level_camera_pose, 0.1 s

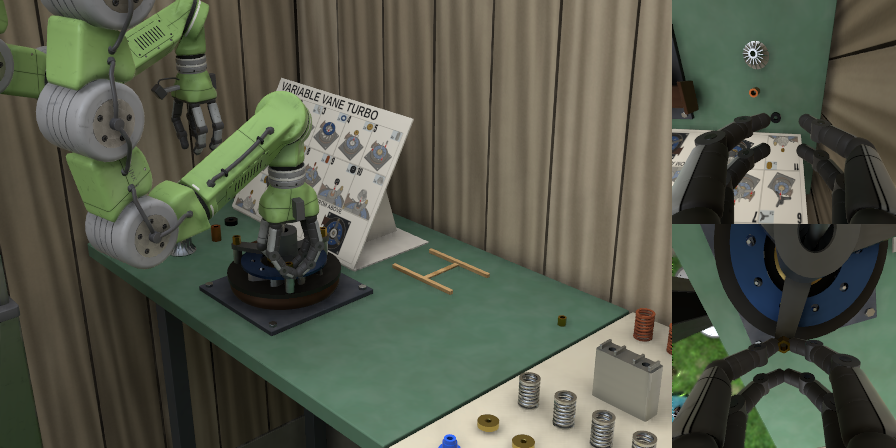R -92 672 1383, 0 100 0, 92 0 40, 7, tips 18 -11 146, 18 11 146, -18 5 144, -18 -5 144. L -295 588 1792, 0 100 0, -64 0 77, 29, tips 19 23 147, 18 -22 147, -18 -23 146, -18 23 147. Base. Camera 773, -1 40 92, 100 3 0
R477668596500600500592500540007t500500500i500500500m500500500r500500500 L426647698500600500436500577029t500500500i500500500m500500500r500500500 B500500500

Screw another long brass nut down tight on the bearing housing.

R477668596500600500593500536000t500518491i500473485m500479488r500520489
